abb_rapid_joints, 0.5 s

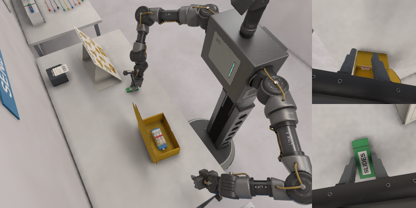R joints 73 47 -120 97 -34 -32 -43, 507 -359 17, 34 -3 -94, -9 -100 0, 33. L joints 79 73 -108 109 -44 10 31, 412 376 141, 8 -49 -87, 100 -1 10, 35. Torso joints 902. Base. Camera 722 588 1289, -21 -50 -84, -92 38 0
T_ROB_R: MoveAbsJ [73.1,46.8,-120.4,97.3,-34.5,-31.8,-42.9], vmax, fine, tool0;
T_ROB_R: g_MoveTo 33.2;
T_ROB_L: MoveAbsJ [78.5,73.0,-107.7,109.0,-43.6,10.1,31.2], vmax, fine, tool0;
T_ROB_L: g_MoveTo 34.9;
Set_torso [902.2];
Set_base [0.0,0.0,0.0];

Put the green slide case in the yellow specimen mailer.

T_ROB_R: MoveAbsJ [75.9,49.1,-119.7,103.2,-38.6,-33.6,-40.0], vmax, fine, tool0;
T_ROB_R: g_MoveTo 0.0;
T_ROB_L: MoveAbsJ [78.5,73.1,-107.7,109.2,-43.6,10.0,31.2], vmax, fine, tool0;
Set_base [0.1,0.0,0.0];
